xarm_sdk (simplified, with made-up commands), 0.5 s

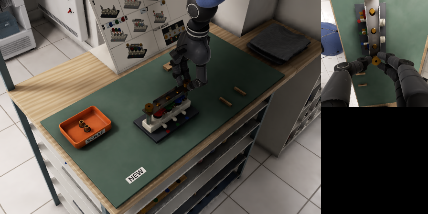R 712 -93 127, 6 -2 -100, 97 -22 7, 11, tips 0 -17 176, 15 16 178, -15 18 178. Base. Camera 297 534 785, 44 -54 -72, -75 -66 4
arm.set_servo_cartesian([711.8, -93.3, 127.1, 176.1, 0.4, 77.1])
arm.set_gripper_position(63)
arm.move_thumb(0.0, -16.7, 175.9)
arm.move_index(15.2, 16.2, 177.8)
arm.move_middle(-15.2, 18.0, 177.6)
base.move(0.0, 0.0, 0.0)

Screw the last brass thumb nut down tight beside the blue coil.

arm.set_servo_cartesian([711.7, -92.5, 127.6, 176.1, 0.4, 62.6])
arm.set_gripper_position(1)
arm.move_thumb(0.0, 0.3, 168.8)
arm.move_index(15.2, 2.2, 171.9)
arm.move_middle(-15.2, 2.0, 171.6)
